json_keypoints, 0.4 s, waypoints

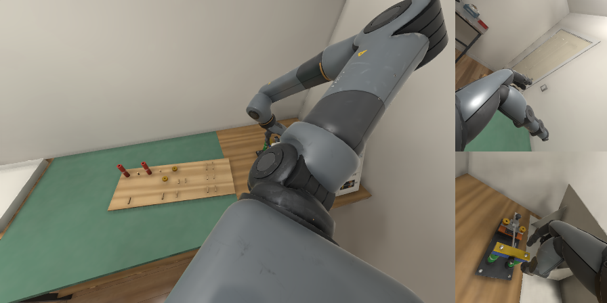R 189 -604 985, 0 0 -100, -85 -53 1, 23, tips 17 19 124, 26 73 125, 6 44 75, -13 40 66. L 486 277 1347, 75 -67 -2, -66 -74 11, 96, tips 17 13 122, 29 -106 123, 6 -107 125, -18 -107 121. Base. Head -57 48. Camera 94 -67 1478, 37 -56 -74, -83 -55 0
{"right": {"points": [189.4, -604.2, 1105.4, 206.9, -593.1, 985.3, 170.7, -615.8, 985.5], "thumb": [17.0, 19.3, 123.8], "index": [25.9, 73.3, 125.1], "middle": [5.6, 43.7, 75.0], "ring": [-13.1, 40.4, 66.5]}, "left": {"points": [396.4, 356.6, 1349.5, 447.5, 233.6, 1353.6, 524.2, 319.7, 1341.0], "thumb": [16.9, 12.7, 122.0], "index": [29.1, -106.0, 123.5], "middle": [5.6, -106.9, 124.6], "ring": [-18.0, -107.0, 121.0]}, "base": [0.0, 0.0, 0.000], "head": [-0.988, 0.832]}

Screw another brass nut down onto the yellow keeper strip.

{"right": {"points": [205.6, -564.7, 1133.5, 236.3, -570.6, 1015.6, 197.4, -588.9, 1014.3], "thumb": [17.1, 19.2, 123.8], "index": [26.0, 73.4, 125.1], "middle": [5.6, 43.5, 74.3], "ring": [-13.3, 40.4, 66.6]}, "left": {"points": [396.2, 356.9, 1349.5, 447.2, 233.9, 1353.6, 523.9, 320.0, 1341.0]}, "head": [-0.986, 0.831]}
